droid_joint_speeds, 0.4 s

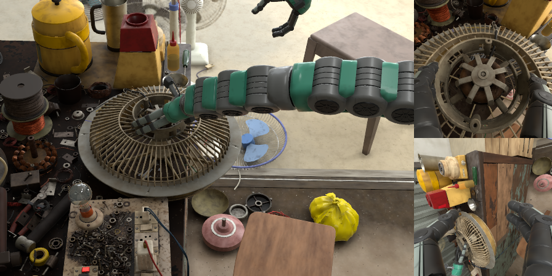R joints 27 13 -4 22 73 12 84, 798 -370 192, 69 24 -68, -64 -22 -73, 80, tips 0 -49 146, 12 48 147, -12 47 147. L joints -33 20 23 10 17 11 37, 947 95 136, 67 -32 -67, -42 -91 0, 126, tips 0 77 143, 12 -76 145, -12 -77 144. Camera 435 1195 1163, 24 -70 -67, -94 -35 3

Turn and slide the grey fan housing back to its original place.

[0.00, 0.00, 0.00, 0.00, 0.00, 0.00, 0.00, 0.37, 0.000, 0.000, 0.000, 0.000, 0.000, 0.000, 0.000, 0.000, 0.000, 0.01, -0.01, -0.01, 0.01, -0.05, -0.01, 0.06, 0.04, 0.000, 0.000, 0.000, 0.000, 0.000, 0.000, 0.000, 0.000, 0.000]
